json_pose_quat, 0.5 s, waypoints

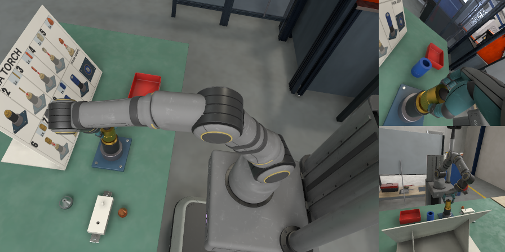R 490 -71 141, 0 0 -100, -46 -89 0, 33, tips 13 16 104, 17 62 105, 3 61 105. Base. Camera 304 345 815, -5 -57 -82, -99 -9 12
{"arm": {"position": [0.490, -0.071, 0.141], "rotation": [0.000, -0.971, 0.238, 0.000], "gripper": 0.033, "thumb": [0.013, 0.016, 0.104], "index": [0.017, 0.062, 0.105], "middle": [0.003, 0.061, 0.105]}, "base": [0.000, 0.000, 0.000]}

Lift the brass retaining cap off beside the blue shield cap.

{"arm": {"position": [0.489, -0.071, 0.141], "rotation": [0.001, -0.919, -0.394, 0.001], "gripper": 0.018, "thumb": [0.014, 0.033, 0.100], "index": [0.017, 0.050, 0.102], "middle": [0.003, 0.055, 0.104]}}
